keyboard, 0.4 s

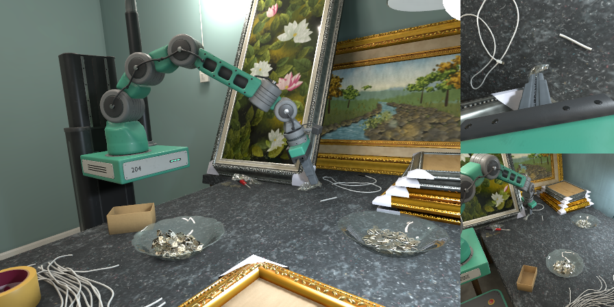R 265 262 966, 35 93 9, -40 24 -88, 1. Camera 304, -1 16 99, 100 7 0

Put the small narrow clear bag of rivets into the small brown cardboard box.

> a14 r43 s17 z2
